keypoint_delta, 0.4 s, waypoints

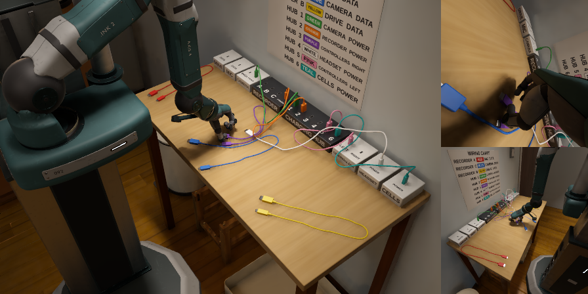R -16 890 1008, 33 93 -15, 41 0 91, 13, tips 18 27 107, 17 67 108, 6 43 74. Base. Camera 897, -3 68 73, 100 5 0

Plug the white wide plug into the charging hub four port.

R515501492452511504472511509t503493504i500499500m500500499 B500500500
